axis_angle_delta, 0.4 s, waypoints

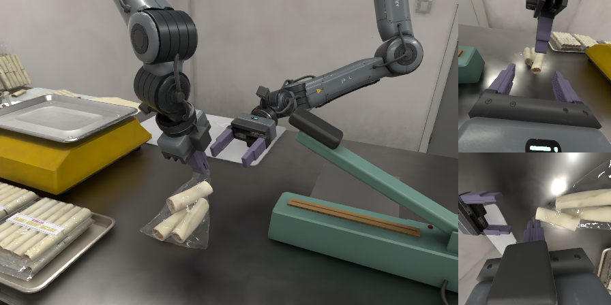R 456 -179 100, -40 23 -89, 77 -45 -46, 2. L 388 -116 94, 76 -57 -31, -60 -80 0, 76. Base. Camera 1082 -123 433, -90 0 -43, 0 100 1

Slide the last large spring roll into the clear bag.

right position: 0.6 0.1 3.0; rotation: -0.06 0.13 -0.99 1.8; gripper: 0.0
left position: -0.2 0.1 0.9; rotation: -0.32 -0.45 0.83 2.2; gripper: 8.0
base: 0.0 0.0 0.0
